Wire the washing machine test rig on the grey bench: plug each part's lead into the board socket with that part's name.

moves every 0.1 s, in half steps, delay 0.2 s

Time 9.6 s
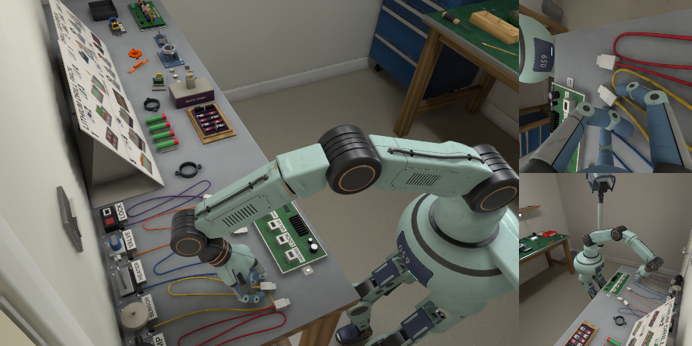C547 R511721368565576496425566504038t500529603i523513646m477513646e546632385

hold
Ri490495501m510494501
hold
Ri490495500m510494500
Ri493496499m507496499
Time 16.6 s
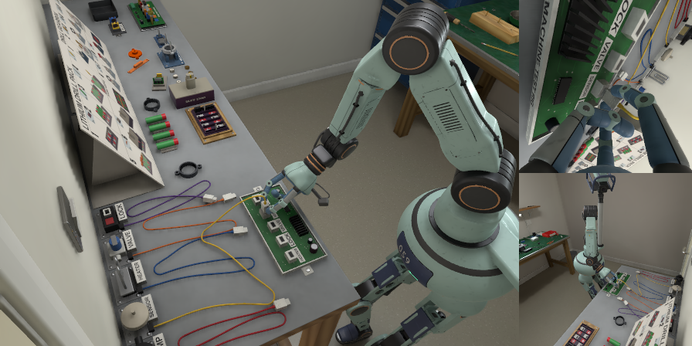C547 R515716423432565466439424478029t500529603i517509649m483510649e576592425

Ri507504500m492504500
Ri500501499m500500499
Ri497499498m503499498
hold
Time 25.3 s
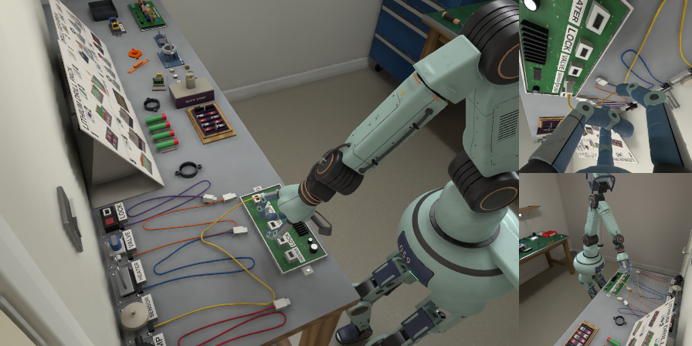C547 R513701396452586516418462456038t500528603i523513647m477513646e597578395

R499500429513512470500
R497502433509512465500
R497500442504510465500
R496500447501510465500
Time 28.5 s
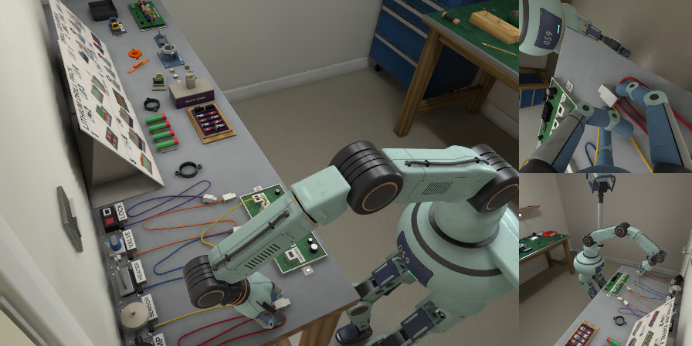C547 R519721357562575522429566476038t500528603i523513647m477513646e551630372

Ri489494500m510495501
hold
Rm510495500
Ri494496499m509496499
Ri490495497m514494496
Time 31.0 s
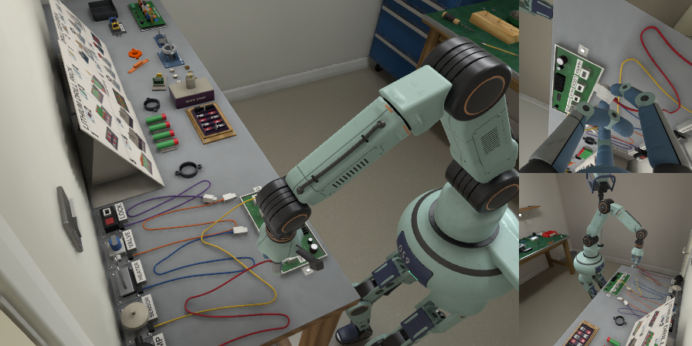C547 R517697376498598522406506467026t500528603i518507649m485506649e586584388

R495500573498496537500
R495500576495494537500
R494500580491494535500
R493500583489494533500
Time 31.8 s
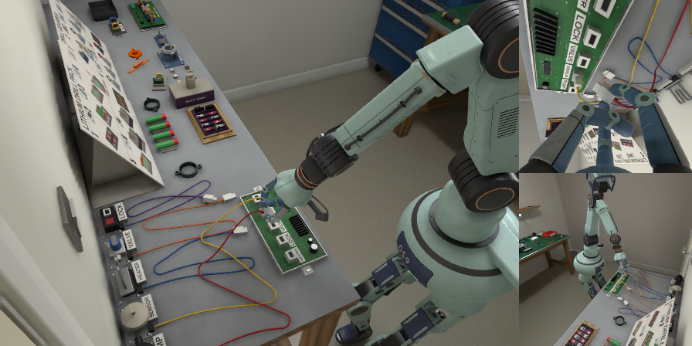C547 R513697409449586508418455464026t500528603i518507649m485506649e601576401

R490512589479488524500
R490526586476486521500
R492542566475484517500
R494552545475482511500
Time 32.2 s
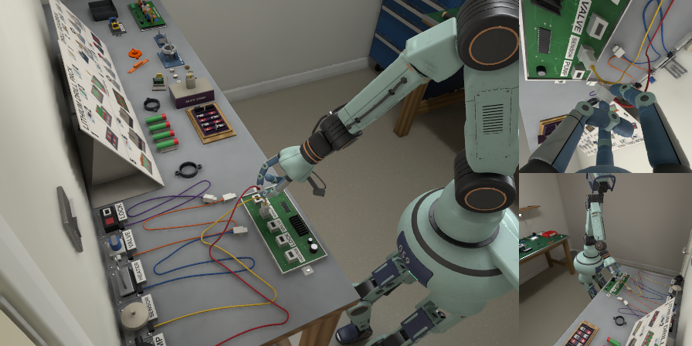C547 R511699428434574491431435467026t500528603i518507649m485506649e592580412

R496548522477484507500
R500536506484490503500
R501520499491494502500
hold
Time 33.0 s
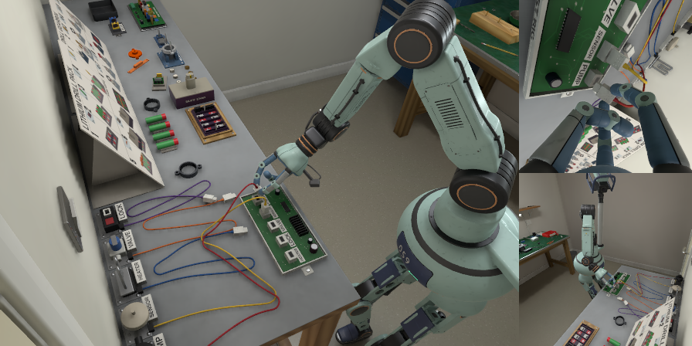C547 R510710435431565468441424473026t500528603i518507649m485506649e579590428

R493502495492500512500
R493502495494500511500
R496502498497502508500
hold
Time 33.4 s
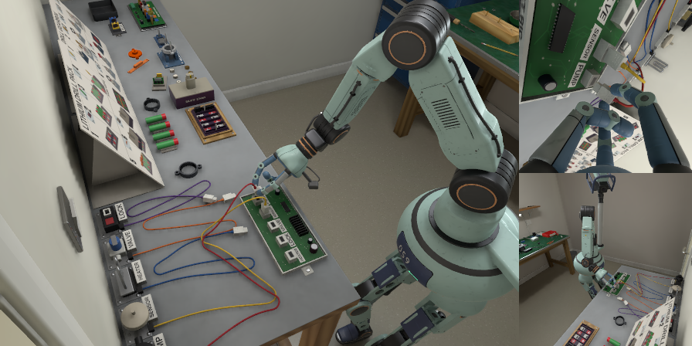C547 R508711434426558465447419476026t500528603i518507649m485506649e577593430

R500500500500500500500
hold
hold
R493504495502500496500
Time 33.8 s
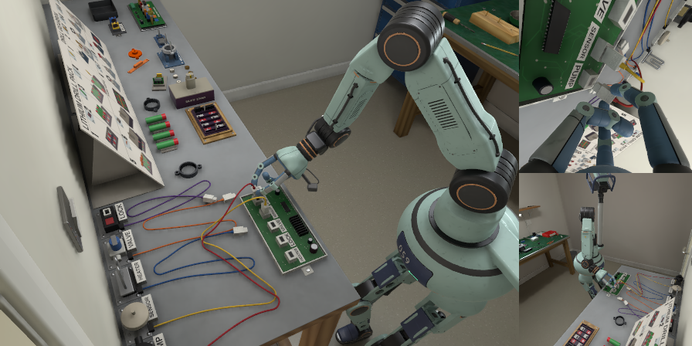C547 R508711434425556465448417477026t500528603i518507649m485506649e576594431

R485506492503500492500
R481508490505498488500
R482508492506498489500
R486510493505500490500
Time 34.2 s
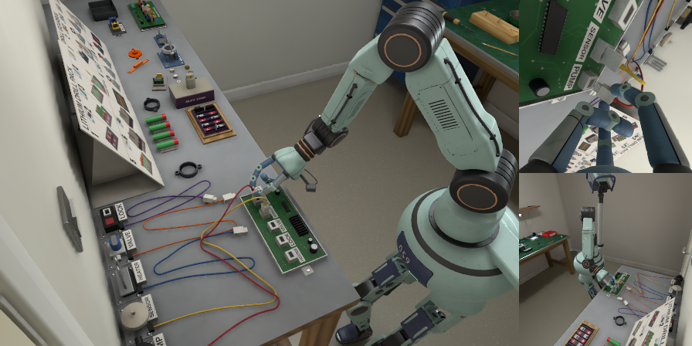C547 R506712433428560466445420476026t500528603i518507649m485506649e576594428

R493512498502500493500
R505508503502500496500
R517502507
R521500508
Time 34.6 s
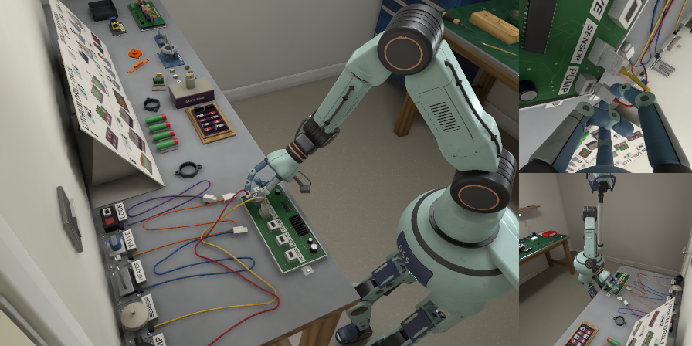C547 R504714432432566467440424473026t500528603i518507649m485506649e575594427

R518500508
R505494503
R497486500
R500482500
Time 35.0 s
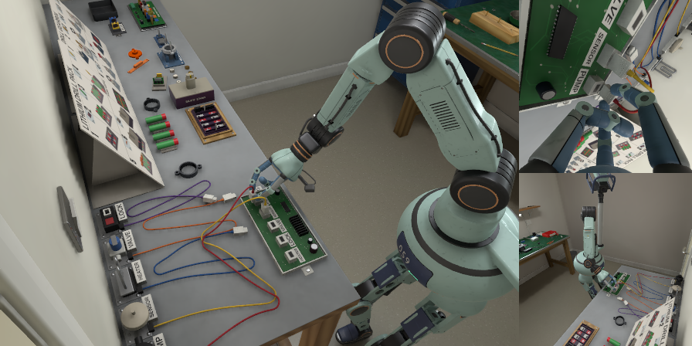C547 R507714434432566468440425473026t500528603i518507649m485506649e576593428

R508482503
R515490508
R515496508
R511500504
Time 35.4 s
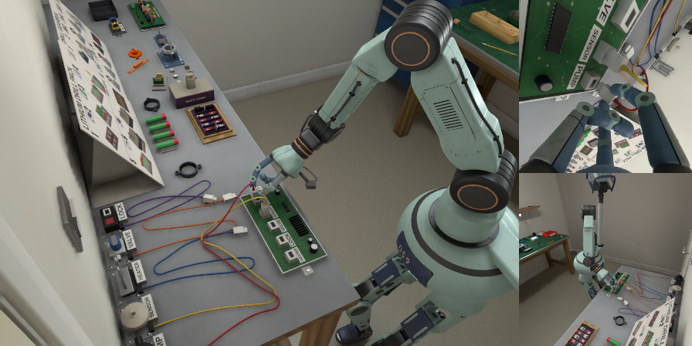C547 R508711434432566468440425473026t500528603i518507649m485506649e579591427

hold
hold
hold
R499502501499500501500
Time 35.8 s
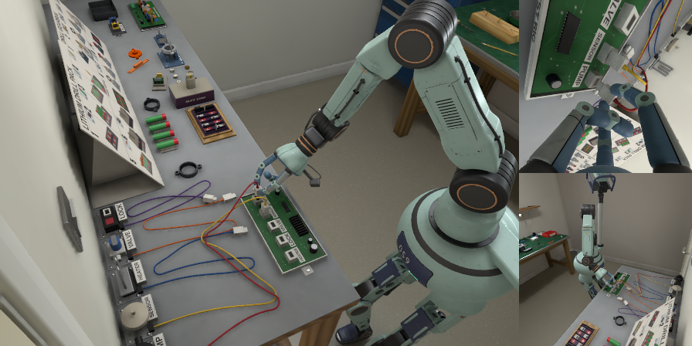C547 R510710435432566468440425473026t500528603i518507649m485506649e579590427

R499504501
R499508501499500501500
R500508500
R500508500
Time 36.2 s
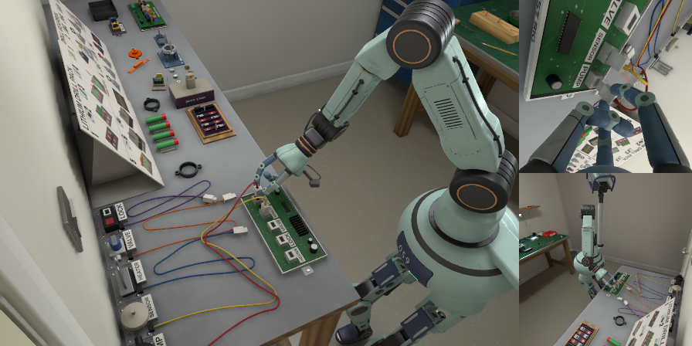C547 R510711435432565467441424474026t500528603i518507649m485506649e578591428

R500510500
R500510500
R500508500
hold
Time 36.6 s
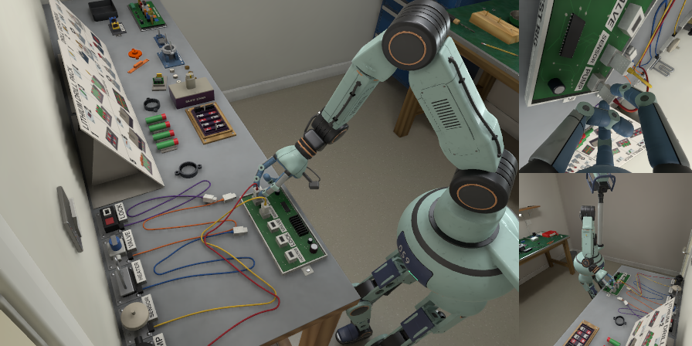C547 R510713435431565467441424474026t500528603i517507649m485506649e577592429

hold
hold
hold
R500506500
R500510500
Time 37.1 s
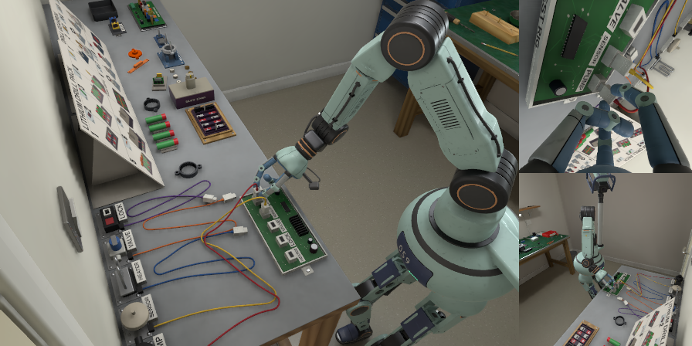C547 R510714435431565467441424474026t500528603i517507649m485506649e577593429

R501512501
R500512500
R500514500
R500512500
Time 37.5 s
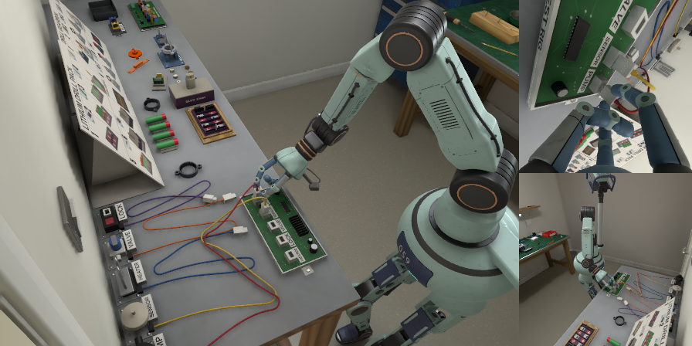C547 R510715435431565467441424474027t500528603i517508649m485507649e576594430

R500508500
hold
hold
Ri508505500m489506500
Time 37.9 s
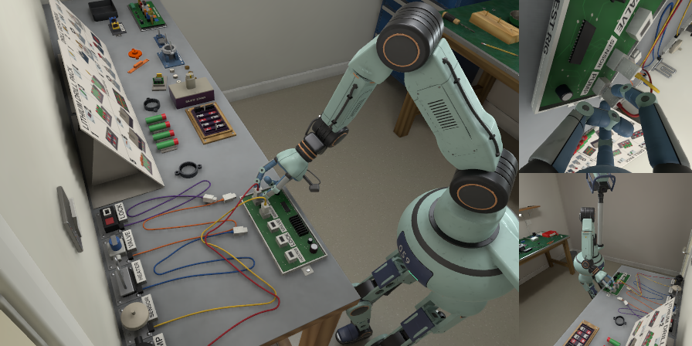C547 R511716435431564467441424474027t500528603i517508649m485508649e576594431

Ri511506500m491505499
Ri510506499m491505498
Ri506503500m494504500
Ri499500499m498501500
Ri497499499m501500500
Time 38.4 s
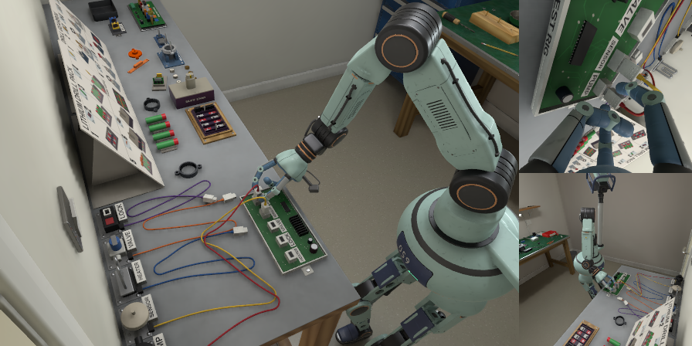C547 R510717435431565467441424474040t500528603i526514648m477512648e575595431

Ri496499499m502500499
hold
Ri499500499
Ri499500499
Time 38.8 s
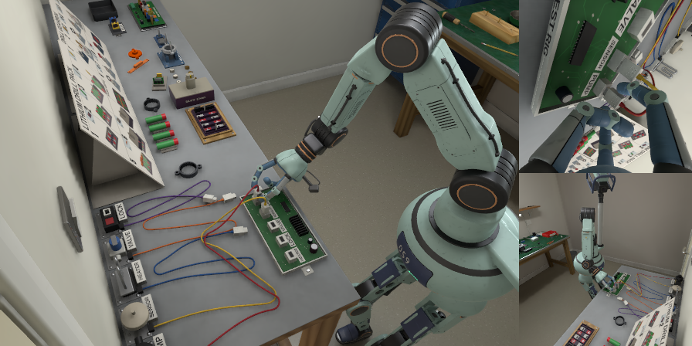C547 R510717435431565467441424474038t500528603i523513647m477513647e575595431

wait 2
R499496499503500495500
R497490497507500486500
R495484494510500475500
R492478494513500470500
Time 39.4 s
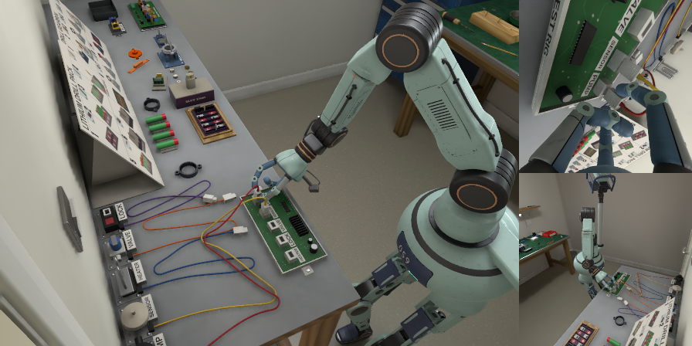C547 R510716435433567468438426473038t500528603i523513647m477513647e577593428

R492476497516500467500
R492476497516500464500
R490476495515500466500
R490478495515500468500
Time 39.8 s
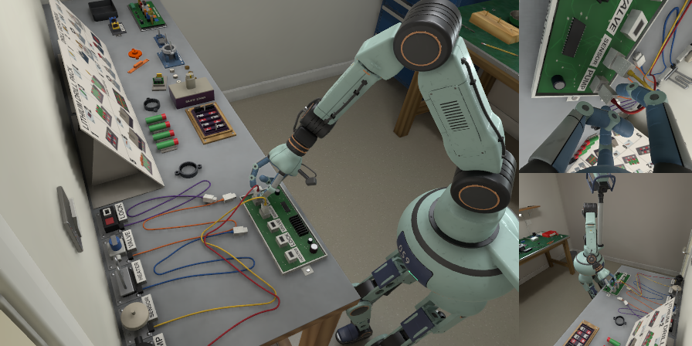C547 R509712434451583475424445466038t500528603i523513647m477513647e581587420

R493484498513500475500
R497488500510500481500
R500494500506502489500
hold
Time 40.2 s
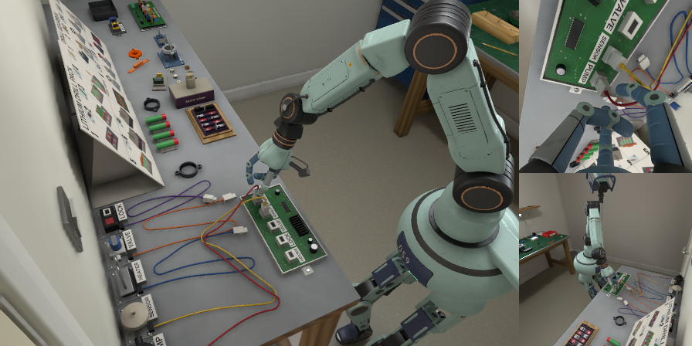C547 R508708434469594484415465461038t500528603i523513647m477513647e582586415

hold
hold
Ri491495500m508495500
Ri491495502m509494501
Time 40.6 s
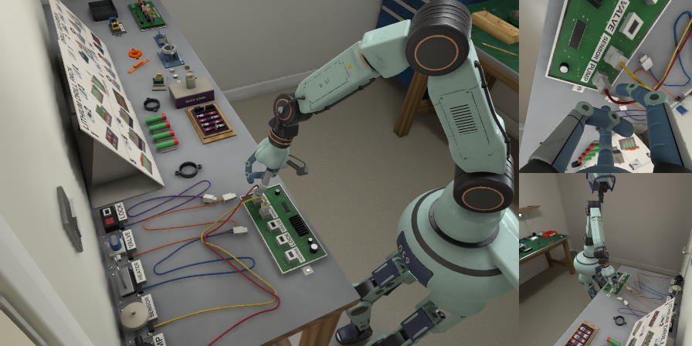C547 R508707434472595487413469461038t500528603i523513647m477513647e582586415

Ri491495501m510494501
Ri489493498m512493498
Ri490494497m510494497
hold
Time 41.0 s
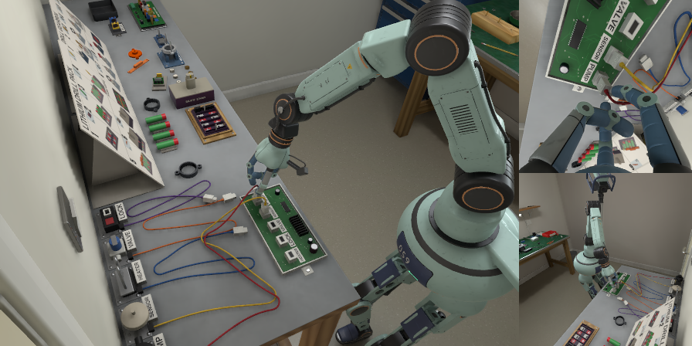C547 R508707434472595487413469461025t500528603i514508648m486508648e582586415

hold
hold
hold
hold
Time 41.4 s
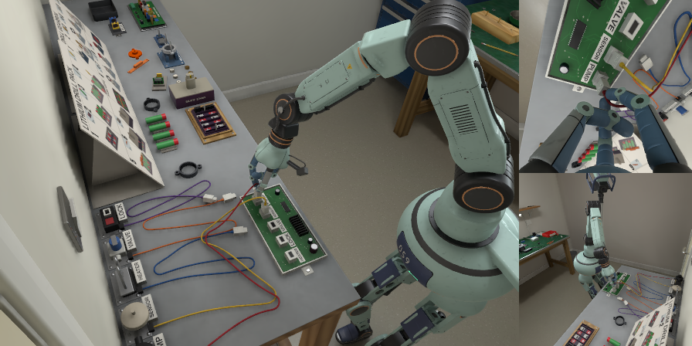C547 R508707434472595487413469461015t500528603i508504646m492504646e582586415

R500510503
R500522503
R501528501t500500498
R501532499
R499536499
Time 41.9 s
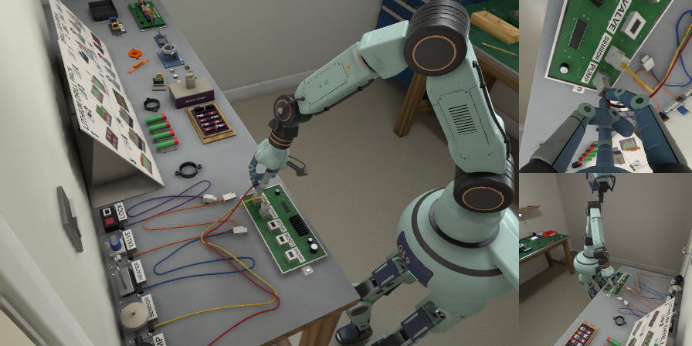C547 R508709435471595487414468461014t500528603i508504646m492503646e580587416

R500538500i496497500m503498500
R500538500i494495500m504496500
Rt500500501i493491499m505493500
Ri494489499m506490499
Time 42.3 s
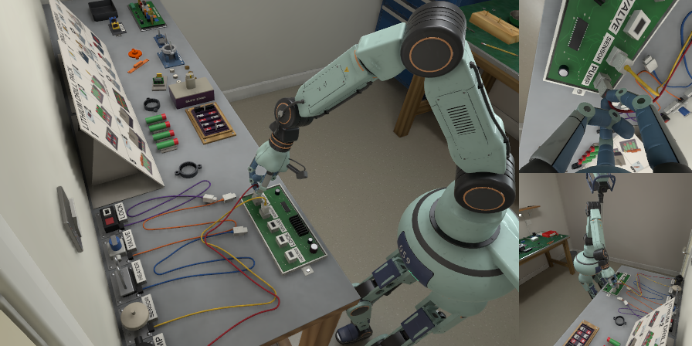C547 R508711435470594487414467461015t500528601i507506645m494506645e580587416

Ri495488499m506488499
Rt500500501i495488498m506488498
R501538499
R503530497
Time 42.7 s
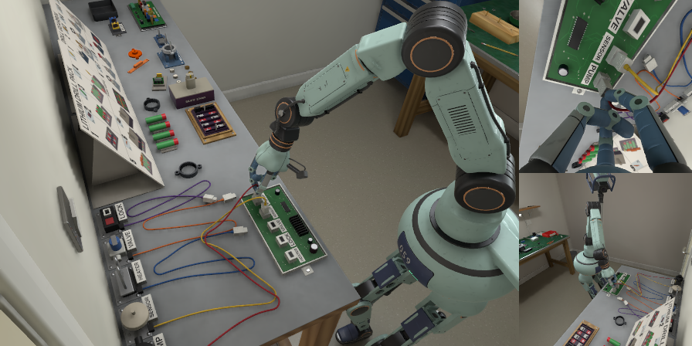C547 R507710435470594487414467461012t500528602i506503646m495503646e580587416

R503520497
R503512497
R504508499499498496500t500500499i499503498m500502498
Ri501508499m495509500
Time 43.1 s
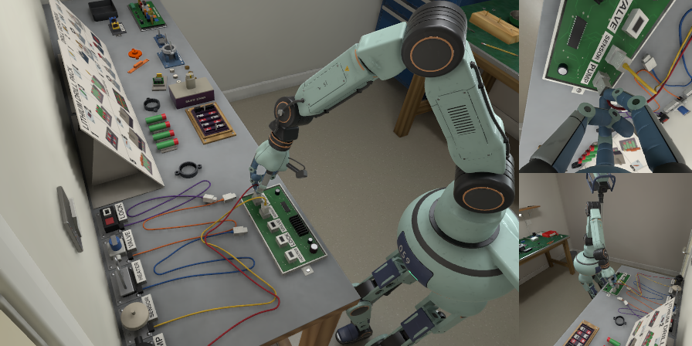C547 R507710434470595487414467461011t500528602i506501647m495501647e580587416

Ri503513500m495512500
Rt500500501i499502499m496511499
Ri497497498m500505498
Ri496493498m500498499
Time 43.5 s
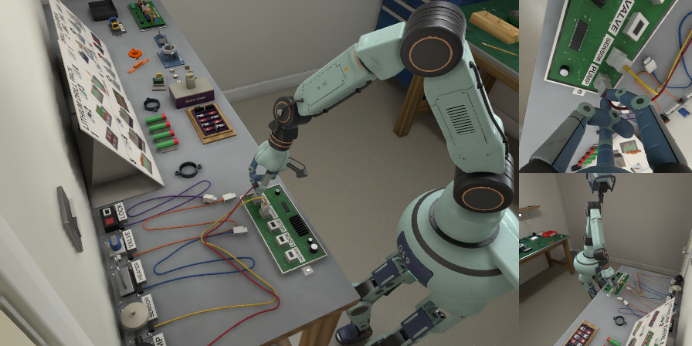C547 R508710434472595486414469461020t500528601i508509646m491509647e580587416

Ri509505499m486502501
Rt500500498i508506499m486502501
Ri508507499
R500500500i511506500
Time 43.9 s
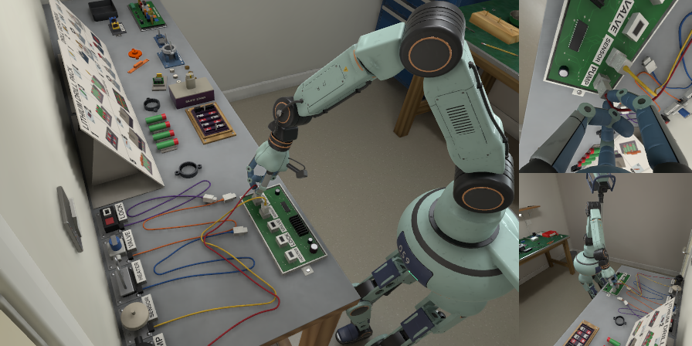C547 R508711434472595486414469461024t500528603i510509645m485511646e580588416

Ri509503501
Rt500500501i507500502
hold
Rt500500502
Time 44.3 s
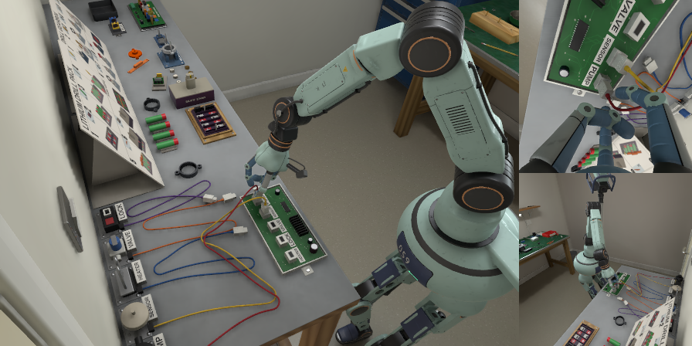C547 R508711434472595486414469461038t500528601i521515645m477513646e580587416

Rt500500501i500499500
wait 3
R501484501501504507500
R501466501502506514500
R507446486503508521500
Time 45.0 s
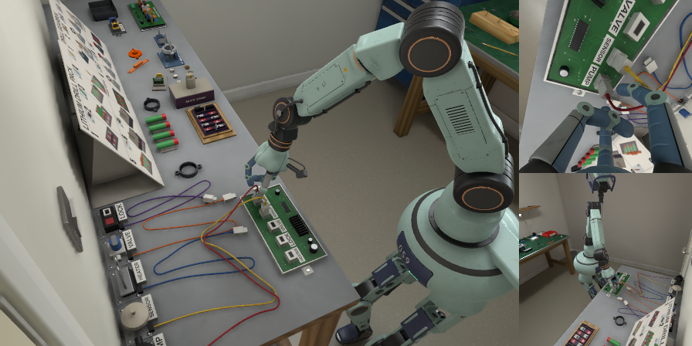C547 R508710434472595486414468461039t500529602i523514646m477514646e581587416

R511440467503510527500
R516446440504510526500
R521462418503510521500
R524480407505510514500
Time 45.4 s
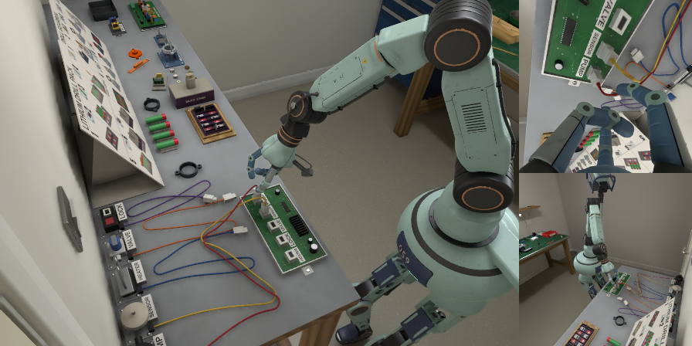C547 R509699430455589491418455466039t500528602i523514646m477514646e594579408

R526494402505510509500
R525500401505508503500
R523500402506506500500
R523500402506506500500
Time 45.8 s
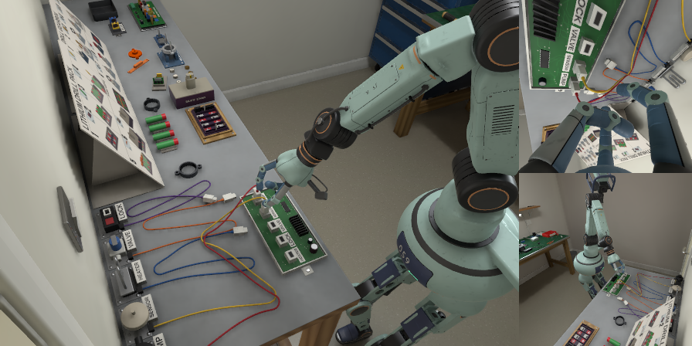C547 R514695410446584498420448469039t500529602i523514646m477514646e604575400

R525502401506506498500
R523500399506508492500
R522500404506508489500
R521502406504510486500
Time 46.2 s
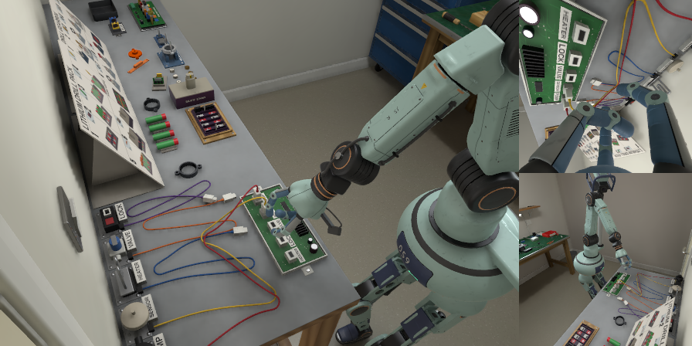C547 R519695388447584506418451470039t500529602i523514646m477514646e607574396

R518502415502510485500
R516502433501508486500
R511500455499506487500
R504500478
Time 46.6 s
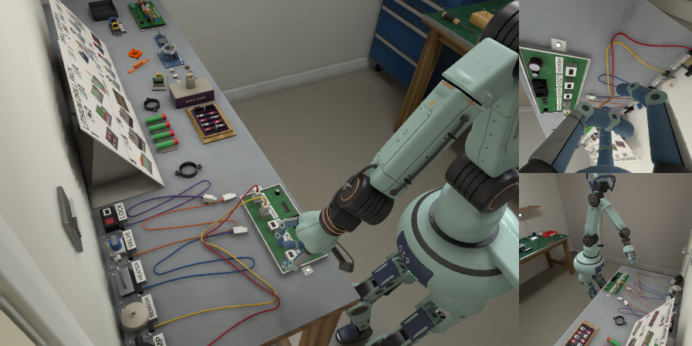C547 R523695369456589513412460475039t500528602i523514646m477514646e604576391

hold
hold
hold
hold
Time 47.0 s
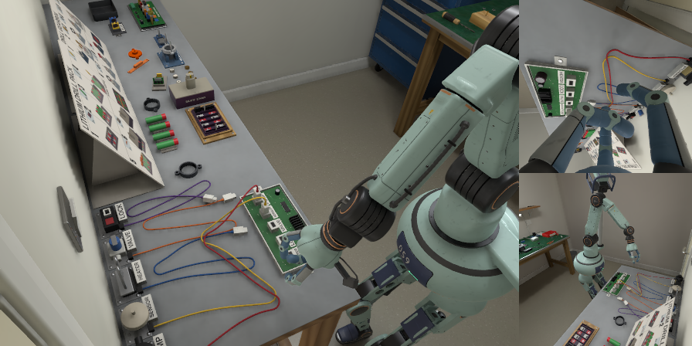C547 R525695365460591513410464477039t500529602i523514646m477514646e603576390

B500498500
B501494501
B501491501
B501489502
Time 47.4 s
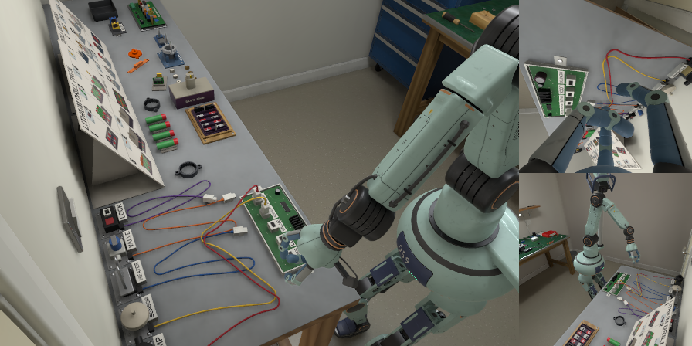C547 R524695366460591513410464477039t500528602i523514646m477514646e602576391

B501486502
B501483502
B502481502
B502479503
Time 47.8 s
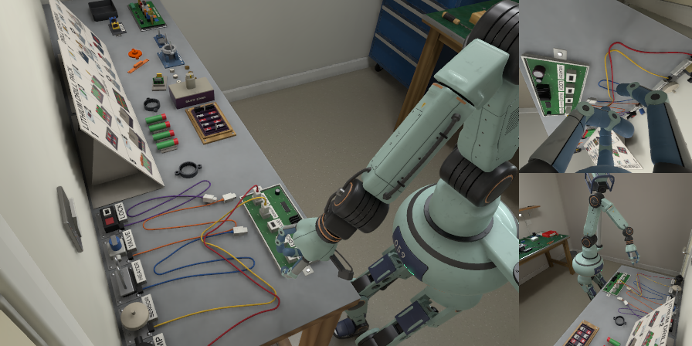C547 R522695371460591513410464476039t500529602i523514646m477514646e600576396

B502476503
B503474503
B503472504
B503470504
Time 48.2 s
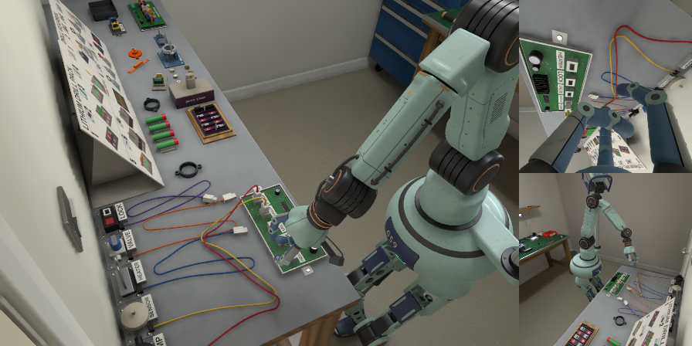C547 R518695379460591513410464475039t500528602i523514646m477514646e596576405

B503468504
B503467505
B503465505
B503464505
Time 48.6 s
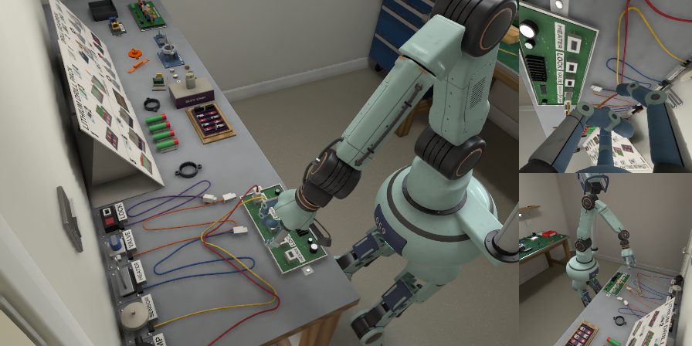C547 R513695390460591512411464474039t500529602i523514646m477514646e590576417

B504462505
B504461505
B504461505
B504460505
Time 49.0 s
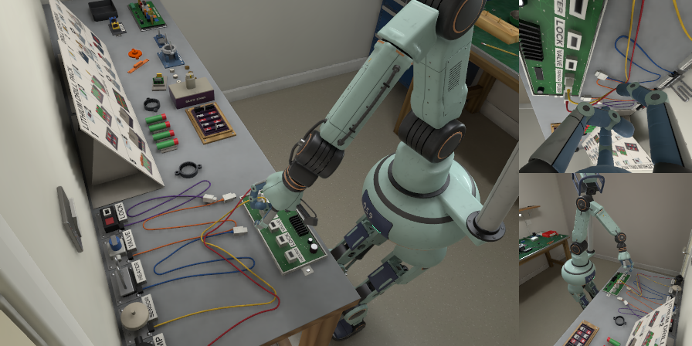C547 R506695404460591512411464473039t500529602i523514646m477514646e583576432

B504461505
B504460505
B504460506
B504460506
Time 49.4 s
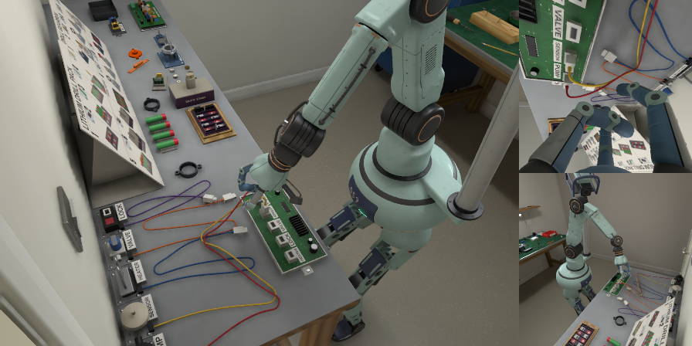C547 R499695417459591511411464471039t500528602i523514646m477514646e576576447

B503461505
B503462505
B504462505
B504464505
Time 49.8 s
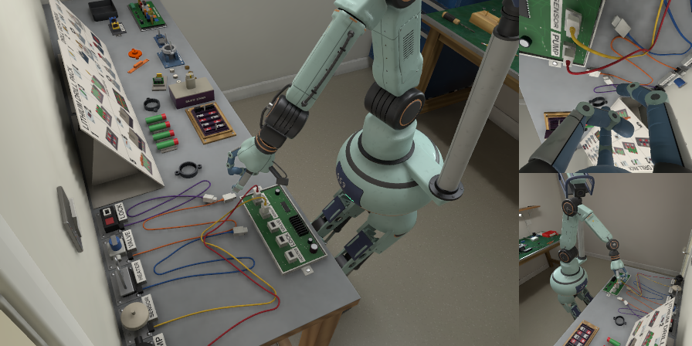C547 R492695431459591510412464470039t500529602i523514646m477514646e568576462

B503466504
R501500499 B503467504
B503468504
B503470504
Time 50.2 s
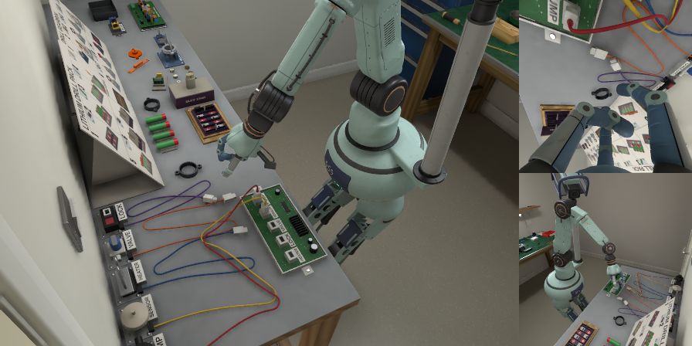C547 R485695443459591510412464469039t500528602i523514646m477514646e561576475

B503472504
B503474504
B502476503
B502478503
